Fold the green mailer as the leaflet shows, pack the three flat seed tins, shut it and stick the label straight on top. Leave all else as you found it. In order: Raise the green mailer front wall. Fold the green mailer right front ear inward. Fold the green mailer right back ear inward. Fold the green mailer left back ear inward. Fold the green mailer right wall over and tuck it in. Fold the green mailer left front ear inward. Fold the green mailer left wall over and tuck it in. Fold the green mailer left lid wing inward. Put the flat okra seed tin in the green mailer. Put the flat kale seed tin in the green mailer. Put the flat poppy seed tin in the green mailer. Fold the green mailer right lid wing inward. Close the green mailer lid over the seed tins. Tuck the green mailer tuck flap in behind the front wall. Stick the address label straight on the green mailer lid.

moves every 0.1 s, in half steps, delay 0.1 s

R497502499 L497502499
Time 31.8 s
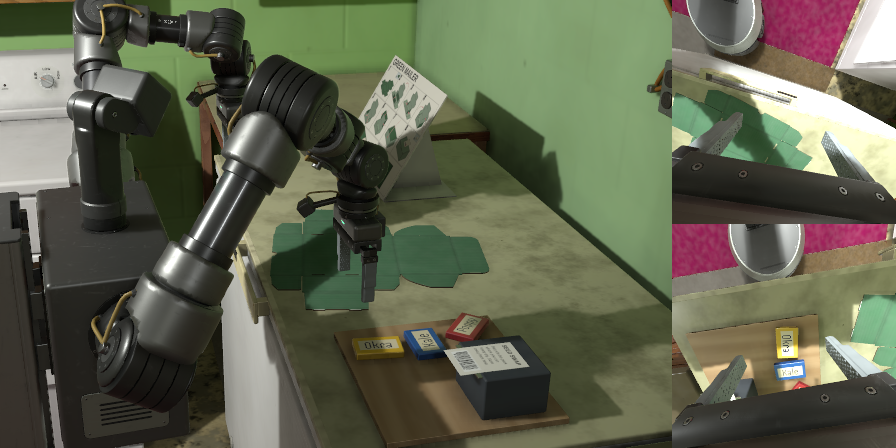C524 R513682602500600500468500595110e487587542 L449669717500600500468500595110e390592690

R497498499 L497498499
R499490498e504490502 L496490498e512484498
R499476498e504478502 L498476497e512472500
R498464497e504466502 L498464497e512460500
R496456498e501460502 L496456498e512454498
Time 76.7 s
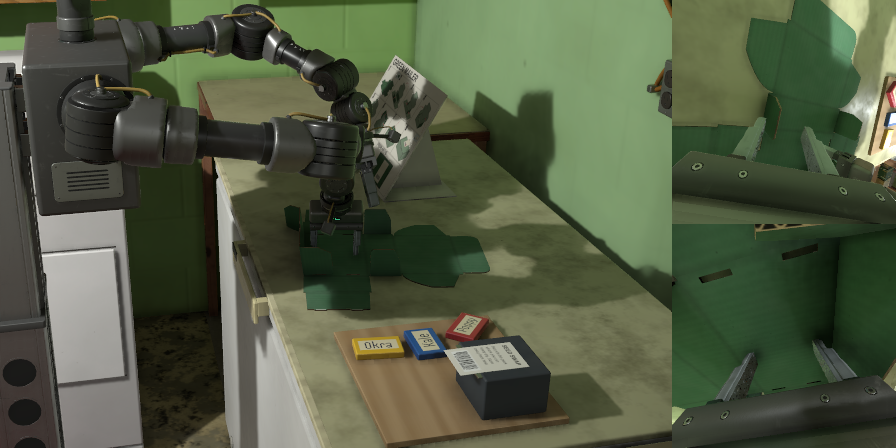C524 R503718710499595532400500496077e499633630 L525701737524590464504462408050e452616785

L524502505539502512500
L530516504539502512500
L533520502538502510500
L528522500530502508500
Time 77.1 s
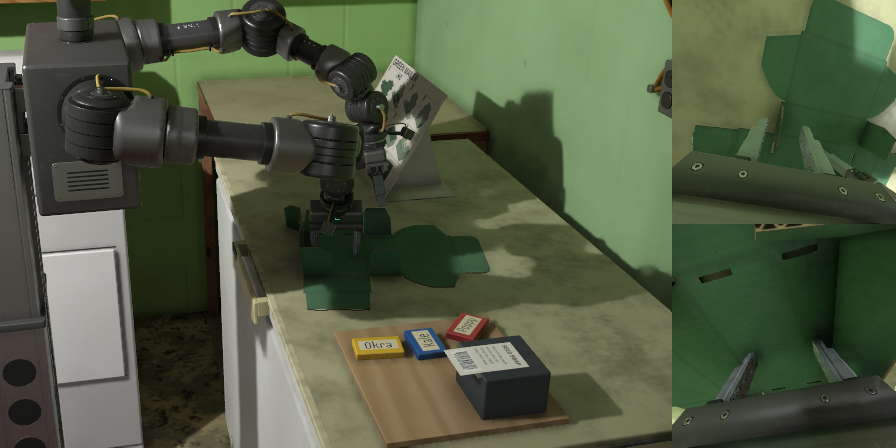C524 R503718710499595532400500496077e499633630 L530701738516598491504490401044e461609765

L513532499e516542431
L503540501
L499544505
L499534503
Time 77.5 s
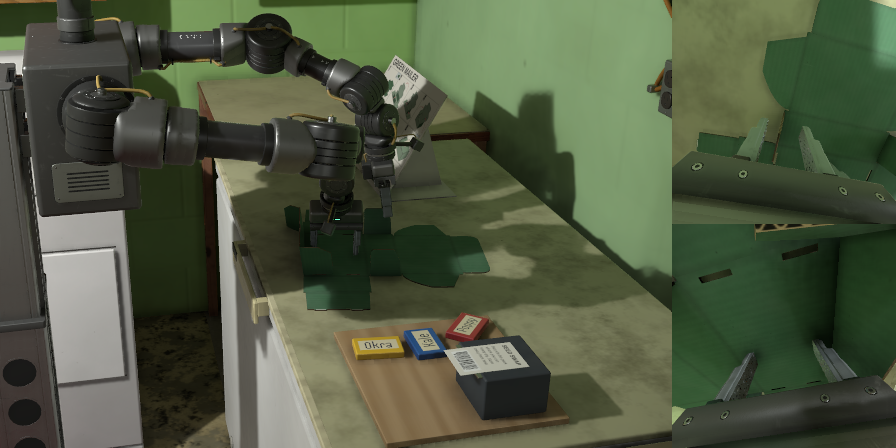C524 R503718710499595532400500496077e499633630 L532706738514599500504500400044e465615751

L500520500
L500508500500500500460
L499504503500500500460
L499504503500500500460
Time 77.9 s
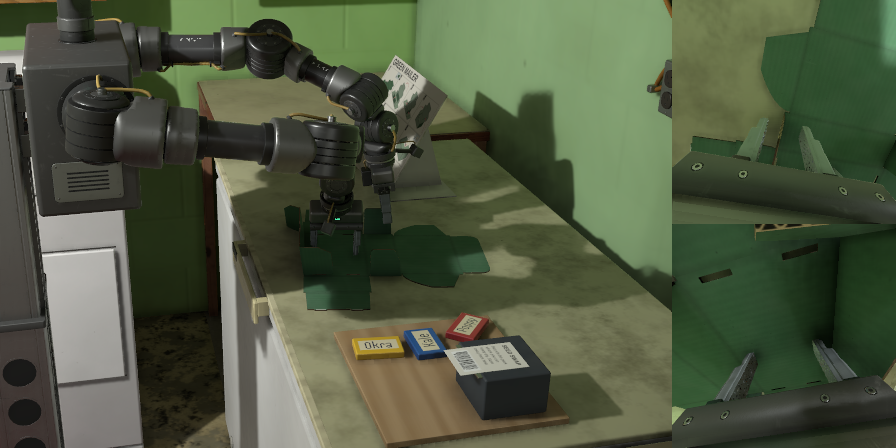C524 R503718710499595532400500496077e499633630 L532709737514599500504500400044e465618751

hold
hold
hold
L501506502500500500460
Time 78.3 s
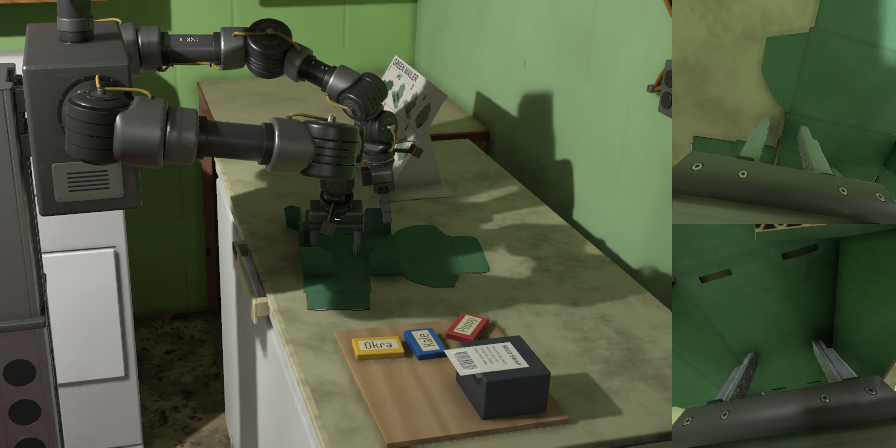C524 R503718710499595532400500496077e499633630 L532709738514599501504500400033e465617751

hold
hold
hold
hold
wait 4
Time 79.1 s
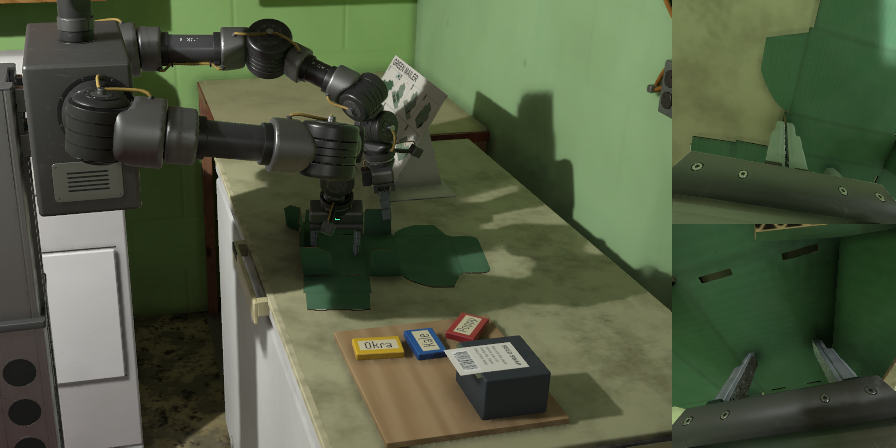C524 R503718710499595532400500496077e499633630 L532709737514599500504500400001e465617751

hold
L500506504
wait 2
L491500505501500497507
L484492504500500493500
L472484504501500490500
L461480504500500493507
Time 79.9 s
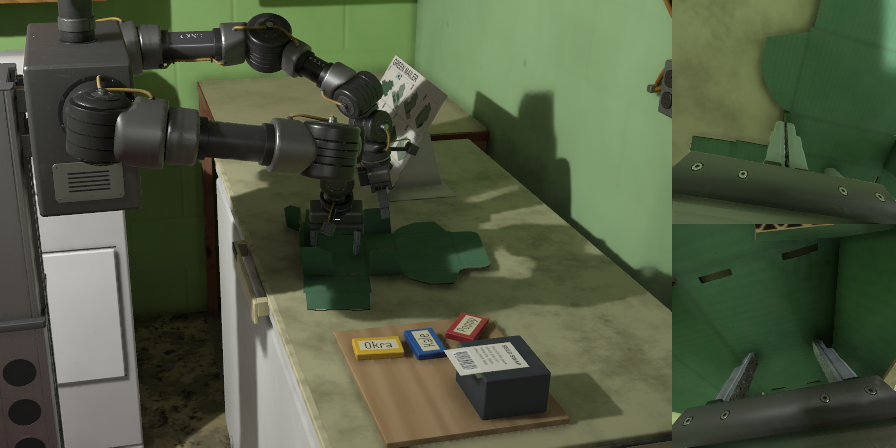C524 R503718710499595532400500496077e499633630 L531708737520598501504500400002e464615756

L453480502500500493507
L449484499500500493500
R500532496 L446490499502502492507
L445498497502504492500
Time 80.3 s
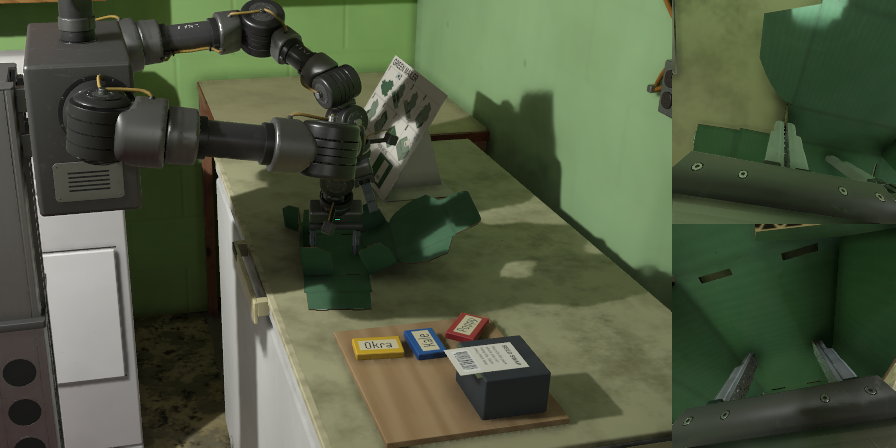C524 R503718710498595532400500495077e499633630 L524704738531595501506500400003e459610770

L446508499500504493500
L448516498500502493500
L451522498500502493500
L456526500501502495500
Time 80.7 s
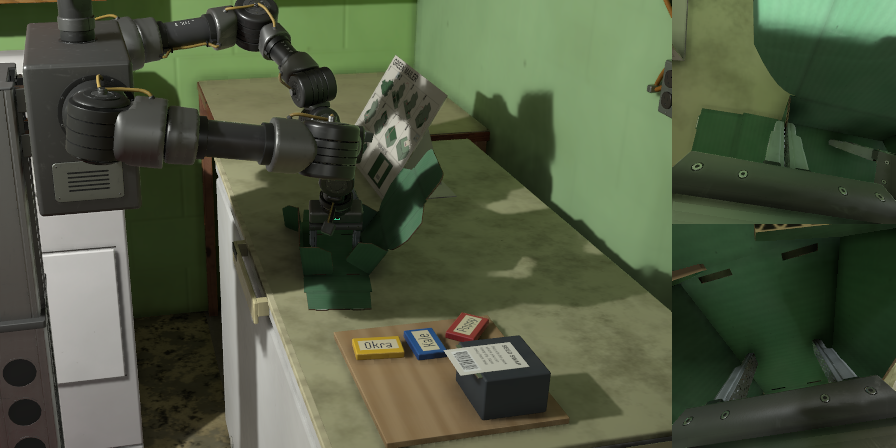C524 R503718710498595532400500495077e499633630 L515704737542591502505500400003e455609779

L463530500501502497500
L470532501501502497500
L477530500502500499500
L482528501501500502500
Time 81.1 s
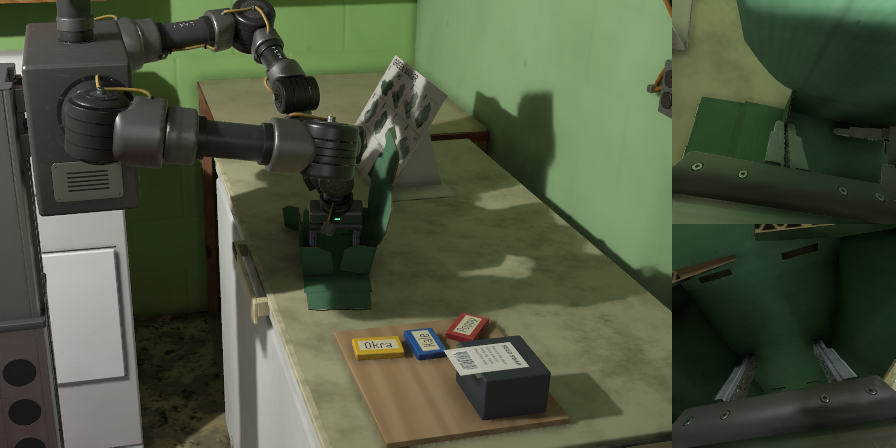C524 R503718710498595532400500495077e499633630 L509706737549587502504500400003e453612783

hold
hold
hold
hold
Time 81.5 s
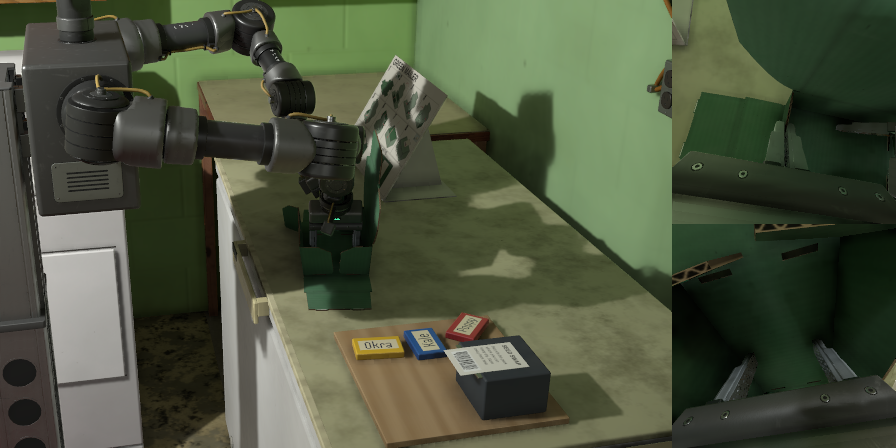C524 R503718710498595532400500495077e499633630 L507708737550587502504500400002e453613783

R500494496 L497516502499500505490
R498454497496502500460
R500418500500502500460e509438499
R497408495499498498460
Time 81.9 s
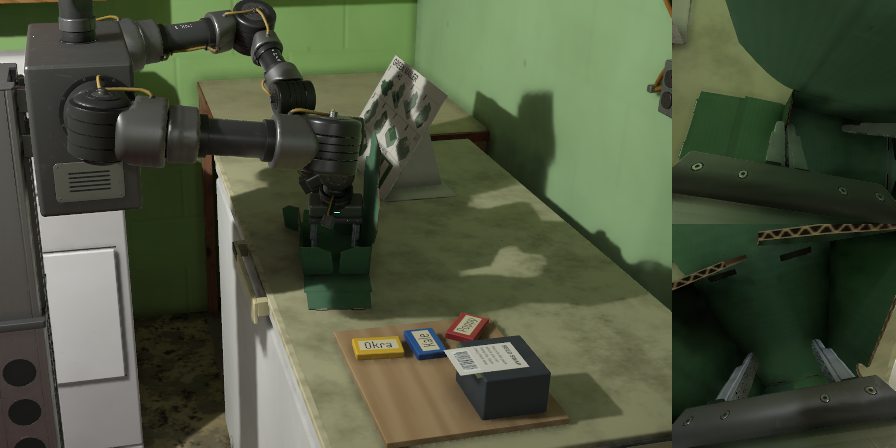C524 R503712710498595531400500495067e500630630 L507708737549587501504499400001e452613784

R497422471500488493460 L498520501
R498440448502476487460 L498524501
R502470423502462480468 L498528501
R503494413503450473500 L498530501501500506500
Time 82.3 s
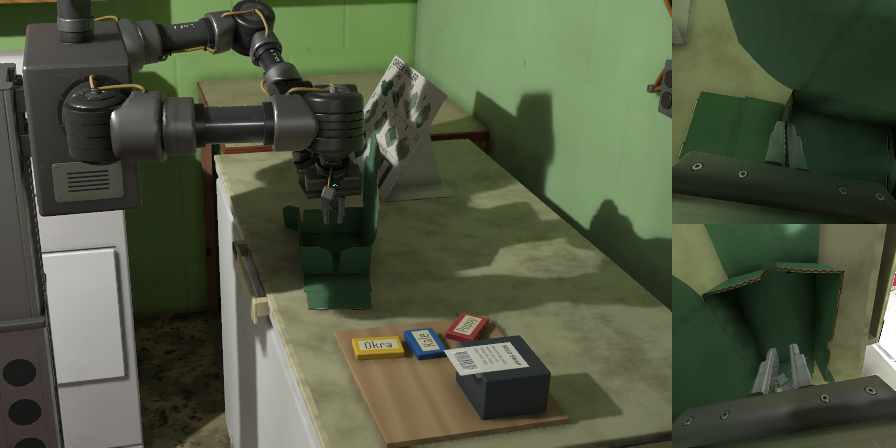C524 R502696703501595532402507484010e502618623 L507708737550587502504499400001e453613784

R503506408504442467500 L498530501
R504508410504440467500
R504510410503442468500e489498393
R504510410504442470500e482498393
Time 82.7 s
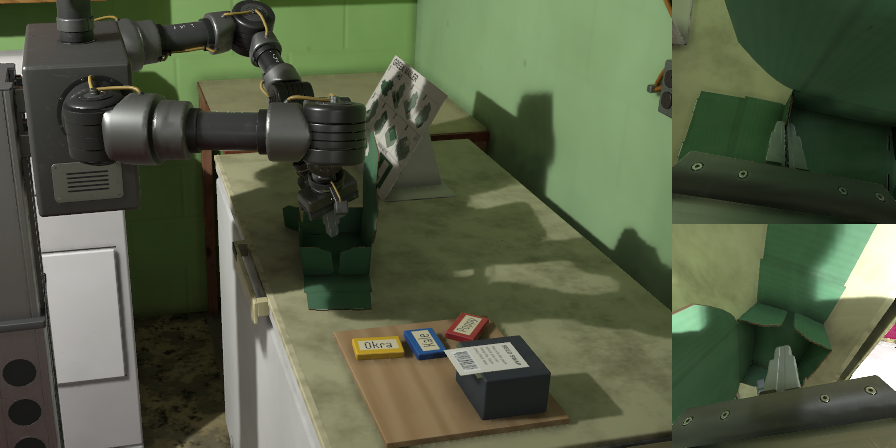C524 R502696683509592537420529447000e502616601 L507708737550586502504500400001e453614784

R505518412505442469500 Le507506489
R509526414505442469500
R511538418503442468500
R512548424503442468500
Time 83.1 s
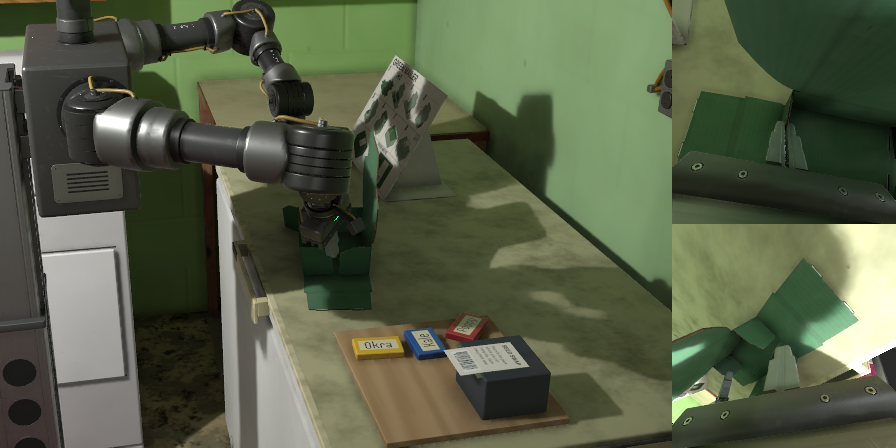C524 R503699665513588545457546422000e497619577 L507708737551586502504500400001e453613783

R514554428504442467500
R514556428505446469500
R515556425502464480500e453524435
R513552430e464512454
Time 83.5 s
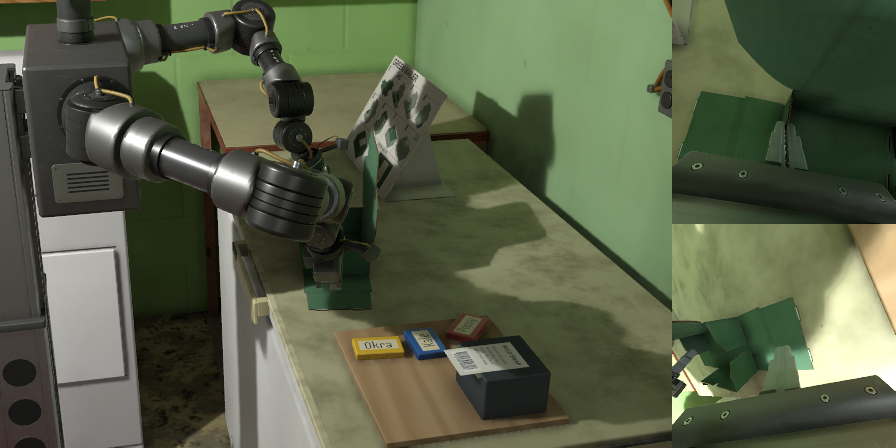C524 R505709649513584553500553415000e486627557 L507708737551586502504500400001e453613783

R510534457
R505518485
hold
R504504502500500500500
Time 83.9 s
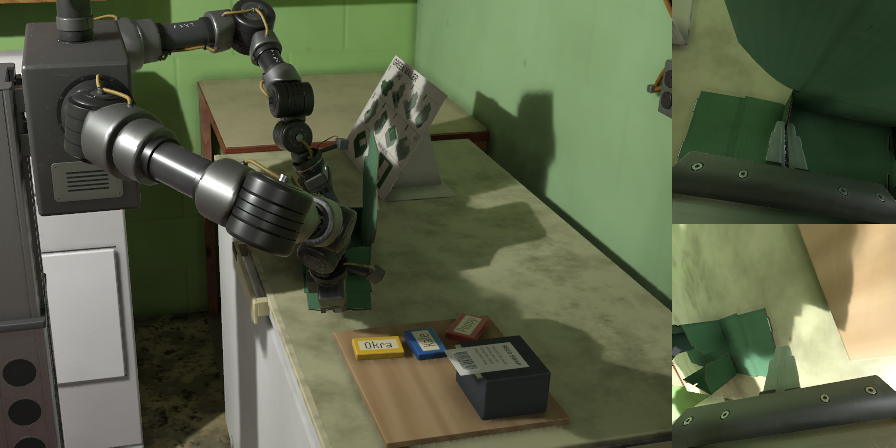C524 R506715641513584553503553415000e480629550 L507708737551586502504500400001e453613783

hold
hold
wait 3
R505506504
hold
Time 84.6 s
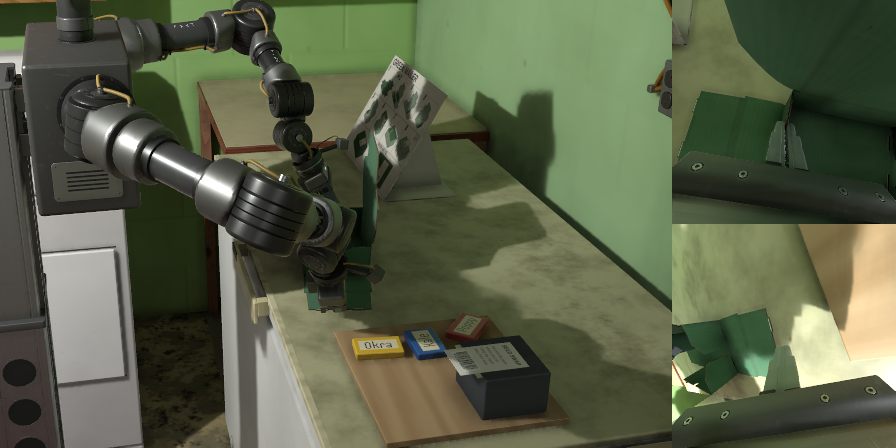C524 R506714641513584553503553415000e480629550 L507708737551586502504500400001e453613783

R504504502
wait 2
R506508506500498500500 L496528505493500511500
R508512509500496500500 L494526506484502512500
R506512510 L492528507481502511500
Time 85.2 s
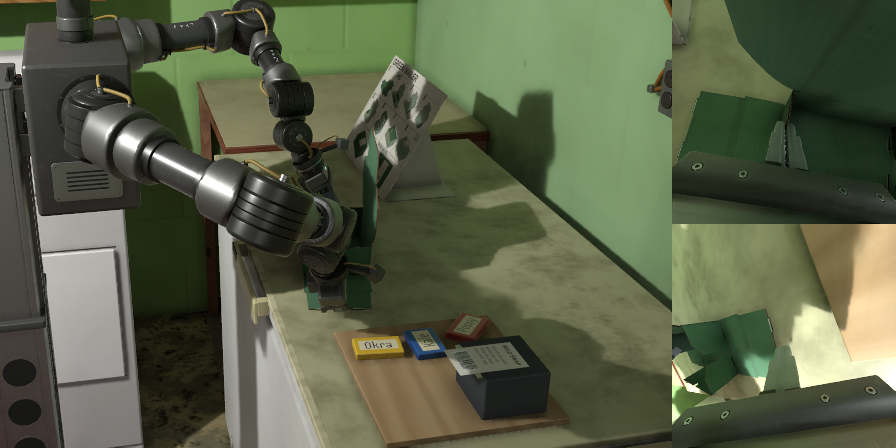C524 R506715641513584553504553415000e481629551 L507708737550586501504498400001e452613784

R503508517501498502500 L492528507483502510500
R500504537511500503500 L492528502490500510500
R499498558522500501500
R497488566523500500500
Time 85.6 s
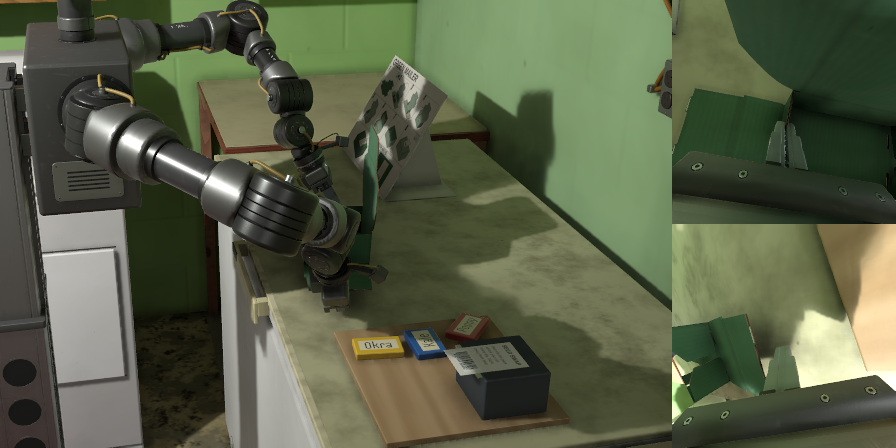C524 R507716646511582556504556417000e482631553 L507708738550586491504488401001e447615792

R498478568520502498500
R501468573516504496500 L492528498502502511500
R504466579508506493500e531494542 L492528491504504511500
R507462568500508493500 L492528493505504513500
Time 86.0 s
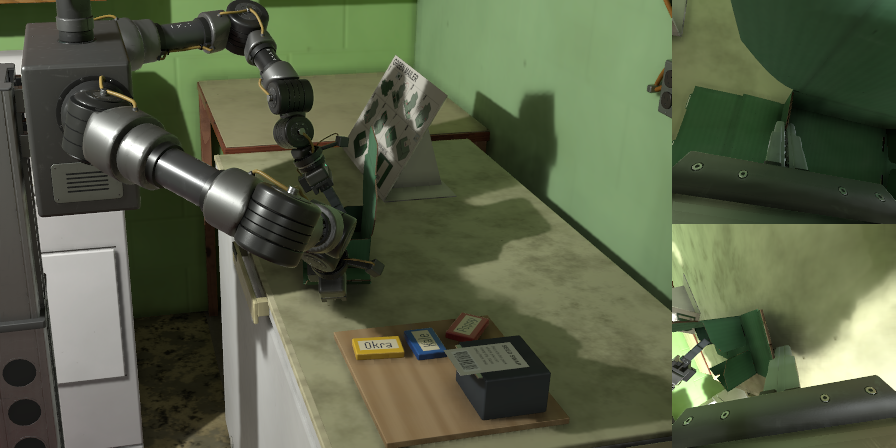C524 R506711657513573567504567426000e483635555 L507708738551586496505492400002e449614790

R508448567501508490500 L492528493505504513500
R504456560499506491500 L492528491507502512500
R504464563498506492500 L492526491507502512500
R504474567490506494500
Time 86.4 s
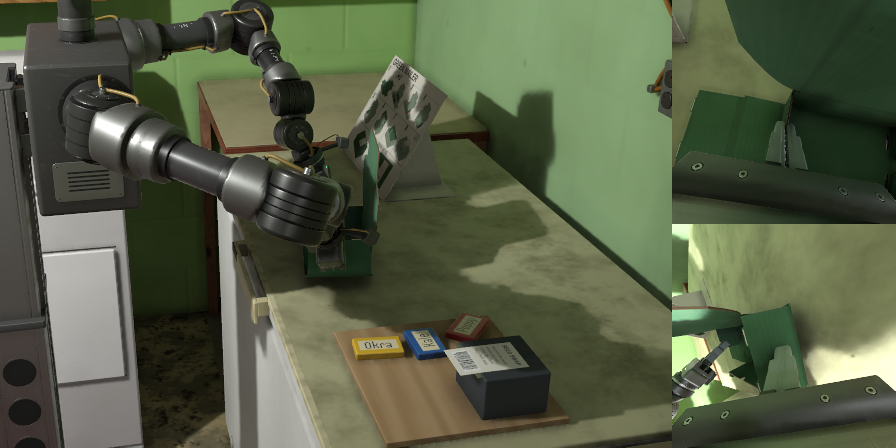C524 R507702670520573566504567425000e490631564 L507708738550586501505498400001e452613785

R504484567475504493540 L492526493
R503484565457504490500
R502482556443504489540e543390708
R505490532446504490540e519400685
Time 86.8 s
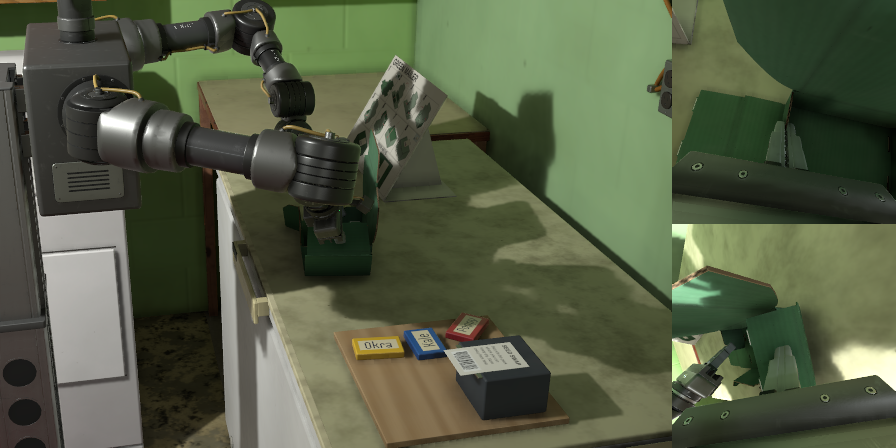C524 R506697683525581553505553416000e500622588 L507708738550587503506500400001e453613783

R505502504453504490540e500436636
R503512489459502493534
R503516489463502496500
R503522498466502497500
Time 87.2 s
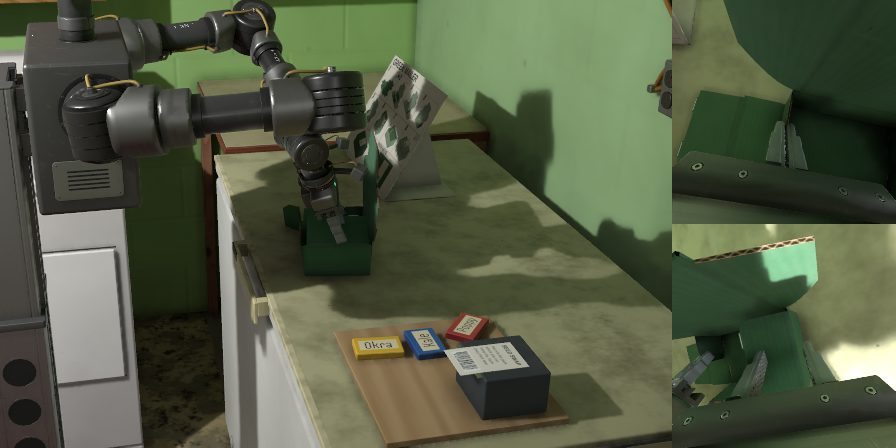C524 R507696687532592522506522403056e502608618 L507708738550586503506500400001e453613783

R503528505467500496500e479486595
R503528505478500499500e481486571
R502526503488500500500e488492539
R501528502491500501500
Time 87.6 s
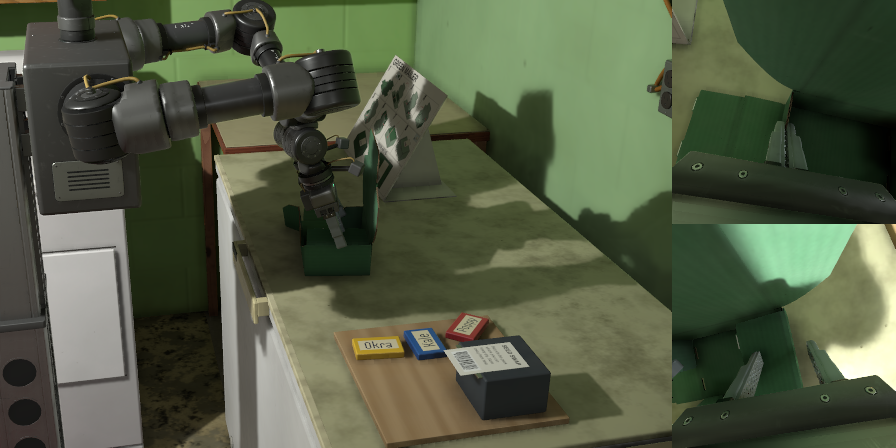C524 R507700688534594503506501400061e498605636 L507708738550586503506500400001e453613783

R499532503486500499496
R500536500479500500500
R501538497477500500492
R501540490477500500500
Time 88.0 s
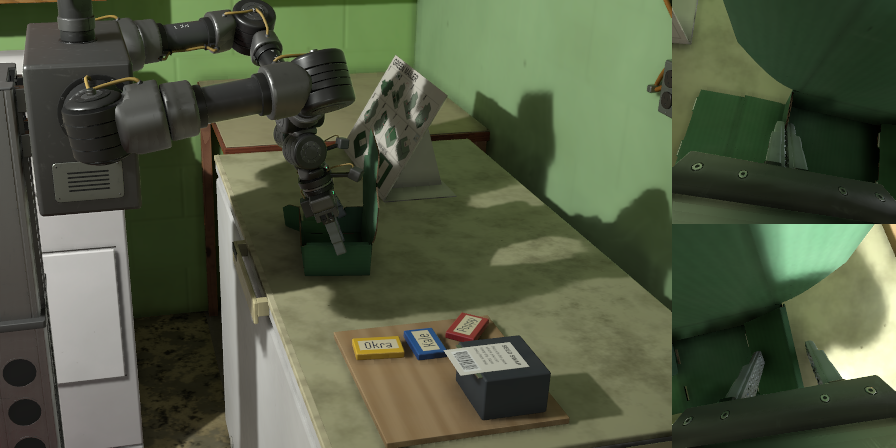C524 R507706688534594493505491401057e495607645 L507708738550586503506500400001e453613783

R501540486481500499496
R502538487487500501500
R503532489493500500492
R501522490500500500500
